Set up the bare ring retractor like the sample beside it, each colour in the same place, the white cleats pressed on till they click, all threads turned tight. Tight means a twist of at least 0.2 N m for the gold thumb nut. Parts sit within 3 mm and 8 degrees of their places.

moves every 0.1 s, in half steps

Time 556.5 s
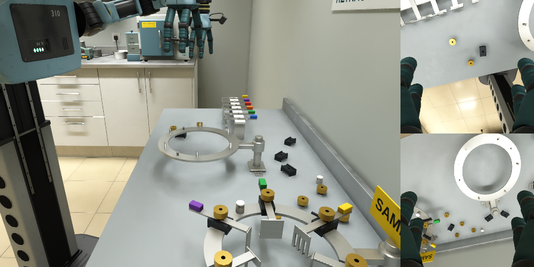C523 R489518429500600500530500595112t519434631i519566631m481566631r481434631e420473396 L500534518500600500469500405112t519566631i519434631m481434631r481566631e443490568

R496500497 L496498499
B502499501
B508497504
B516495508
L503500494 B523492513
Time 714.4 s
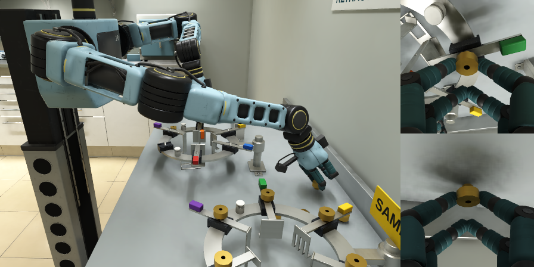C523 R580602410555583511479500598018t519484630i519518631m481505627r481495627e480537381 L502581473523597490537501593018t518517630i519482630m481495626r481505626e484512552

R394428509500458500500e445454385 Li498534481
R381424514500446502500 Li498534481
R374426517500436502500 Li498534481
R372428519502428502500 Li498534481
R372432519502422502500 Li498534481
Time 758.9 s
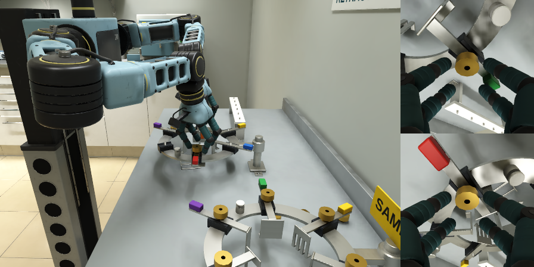C523 R499582422514597519419500559035t519474631i519526631m481524630r481477630e451526347 L501582477517597517430500571035t518526631i519474631m481477631r481523631e488514542

R496478497 L494480503m500498500
R493458491t500499500m500501500r500498500 L485460504500498500500m500498500
R500438468502476498500r500499500 L467456532500474500500r500501500
R515428439506446497500 L444464567500440500500
R532440416511414495500 L435482592500406500500
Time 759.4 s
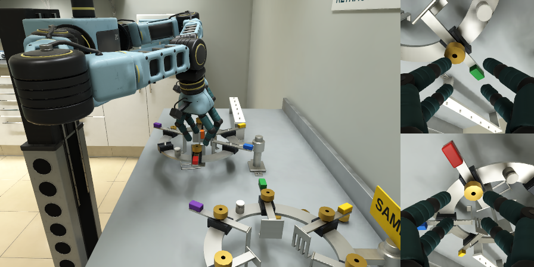C523 R499573417512597522412500548036t519474631i519526631m481525631r481474631e446523344 L496576482515597519420500561035t518526631i519474631m481474631r481525631e486511547

R546460405515392496500 L434496598500386500500
R554484405516380498500 L440512595502376500500
R557500407518376501500 L445524587502372502500e461516573
R554520419518376504500 L448534582502370502500e455520577
R546536434515376506500 L450542580502368502500e444522581
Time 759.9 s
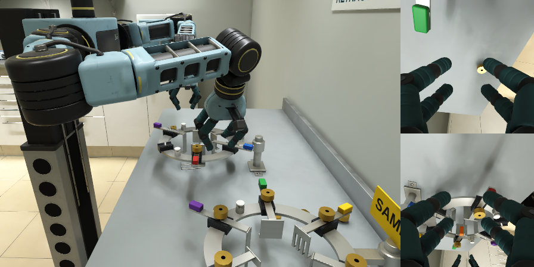C523 R510569397486593535407499464036t519474631i519526631m481526631r481474631e449524345 L483578501494597523403500475035t518526631i519474631m481474631r481526631e478513564

R531558464513376508500 L451550578500370502500
R517572496511376510500 L451558576500372502500
R503580525508376513500e590528579 L449566576502374500500
R494580544504376515500e589512587 L449574576502376500500
R499580548500376516500e589496601 L453572562502400500500
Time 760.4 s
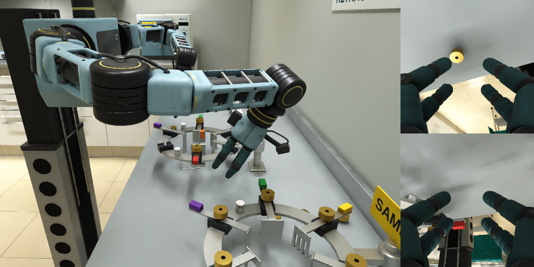C523 R514584395452587514473500404036t519474631i519526631m481526631r481474631e468529360 L472592517477597508467500406035t518526631i519474631m481474631r481526631e459521583

R514576544498376516500e587488617 L462564543500430500500
R541558526496376516500e579496630 L477544523500462500500
R566538505494376515500e562504632 L489522509
R583518485490376513500e546504618
R591504472488376511500
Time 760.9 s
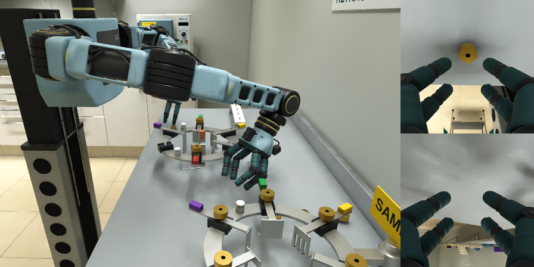C523 R523596398452579463562500421036t519474631i519526631m481526631r481474631e484529387 L467601523476597500499500400035t518526631i519474631m481474631r481526631e449524588

R593502458485376508500
R589508444485380506500
R567522441487402504500
R540530445492432501500
R517528462494462499500
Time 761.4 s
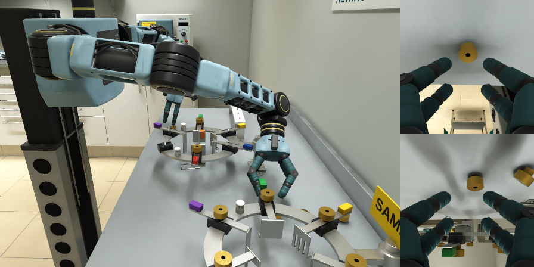C523 R541599387491572431599501488036t519474631i519526631m481526631r481474631e485527390 L467601523476597500498500400035t518526631i519474631m481474631r481526631e449524588

R505516480498482498500 L498500500
hold
hold
hold
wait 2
R496500497 L498498498
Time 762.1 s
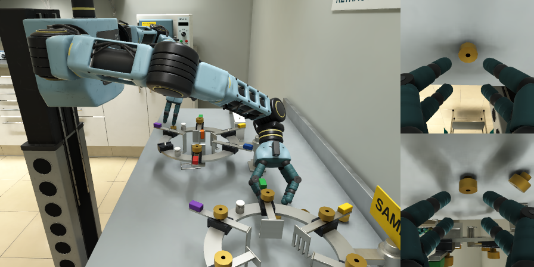C523 R542601385498572430600500496036t519474631i519526631m481526631r481474631e484527388 L467601523476597500498500400035t518526631i519474631m481474631r481526631e448524588

R497500495 L501498496
hold
hold
R498498498
hold
hold
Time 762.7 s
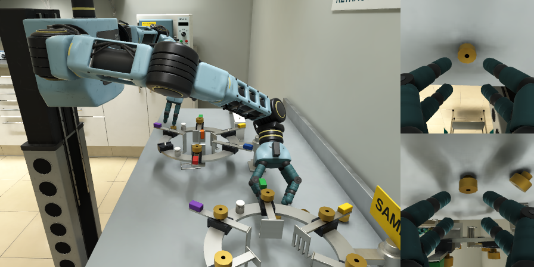C523 R542601384497572430600500496036t519474631i519526631m481526631r481474631e484527388 L468601523476597500498500400035t518526631i519474631m481474631r481526631e449524588

R499506492500494500500 L494510499
R498514486500490500500 L492520501502502500500
R499520480500490500500 L492528501
R497522475 L492530501
R499522478 L492528499
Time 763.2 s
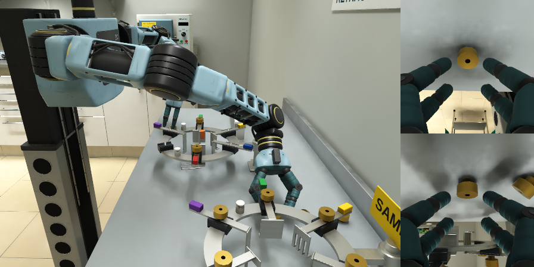C523 R542604381501572430600500501036t519474631i519526631m481526631r481474631e483528386 L466606523475597501497501400035t518526631i519474631m481474631r481526631e450526587

R499518482t500505500i500495500m500495500r500506500 L492524499t500493499i500506500m500505500r500495500
R498512486t500511500i500489500m500489500r500512500 L492516499t500488499i500512500m500511500r500489500
R497508490t500511500i500489500m500489500 L494510499t500492500r500489500
Rt500502500i500495499m500496499r500504499 L496506499t500501500i500501500m500504500r500496500
Rt500507497i500485495m500487495r500513495 Li500499499m500504500r500496500
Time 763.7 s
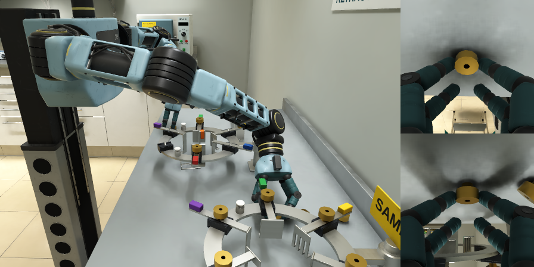C523 R542607379501572430600500501022t519481631i519519631m481516630r481484630e483529385 L465609523476597501497500400024t518520631i519480632m481483631r481516631e451527587

Rt500516493i500473487m500477488r500523488 L498502500t500493498i500509497m500506498r500494498
Rt500521490i500468482m500472484r500528484 Lt500484495i500523491m500519492r500481492
Rm500481488r500519488 Lt500477490i500534483m500528484r500472484
R498498502t500522490i500467482m500480488r500520488 L498494498t500479491i500532484m500522488r500478487
R498488518 L505478491t500486495i500523490m500508496r500491496
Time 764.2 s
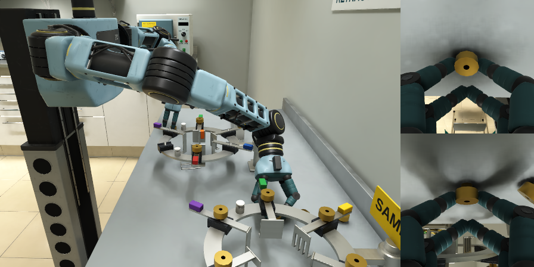C523 R542607379501572430600500501018t519483630i519517630m481505626r481495626e483529385 L466609523476597501497501400019t518517630i519482631m481494626r481505626e451527587

R493476537500506500500 L515458478500492500500t500490497i500517494m500503499r500497499
R479472566500534500500 L529436450500460500500
R458472583500566500500 L541422425500424500500e543474480
R429470577500596500500 L547420408500392500500t500488495i500519492m500505497r500495497
R405464557500612500500 L546424403500376500500t500486494i500523490m500509495r500491495
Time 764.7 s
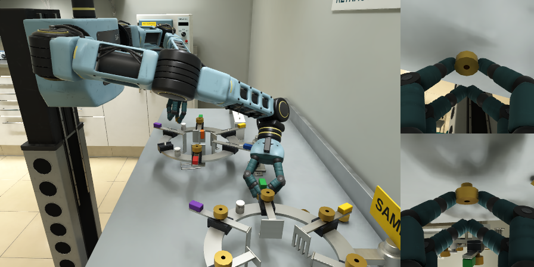C523 R534601393474572436592499462018t519483630i519517631m481505626r481495626e485531395 L474594509478597491543501410020t518517630i519481631m481493627r481506627e457523584

R392458535500620500500e496490483 L540430403498370500500t500484493i500526488m500512494r500488493
R392454521500624500500e491472450 L532434403498368500500t501482493i500529486m500515492r500485492
R398448524500626500500e484460427 L526440403498366500500t501480491i500532483m500517490r500483490
R407444531502628502500e473466407 L518446400500366500500t500478490i500535480m500519488r500480487
R428438551502628502500 L509454392500366500500
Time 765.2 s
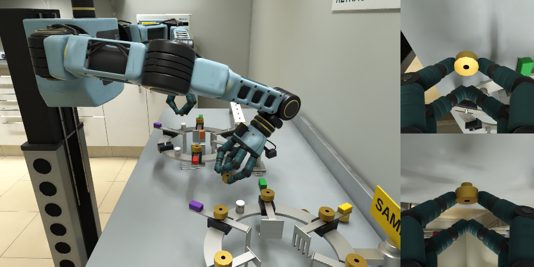C523 R511591401434573482525499403018t519483630i519517631m481505626r481495626e483525383 L481581488496597477599501487019t519517630i519482631m481494626r481505626e467518576

R452434568502628502500 L498460385498368500500r500481488
R488434585502626502500 L485470375498370498500
R517436597502624502500 L476478371498378498500e585468338
R542440605502610502500 L471492389498404500500e563476349
R550448604502592502500 L476502414496434499500
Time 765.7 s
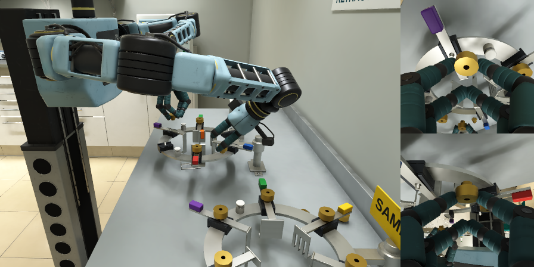C523 R512578422444573540441499419018t519483630i519517631m481505626r481495626e475521368 L478576462516597484574499568019t518517630i519482631m481494626r481505626e486511547

R546464589502560500500 L485504451496466499500
R535482569502532500500 L492502483498486500500
R520494543
hold
hold
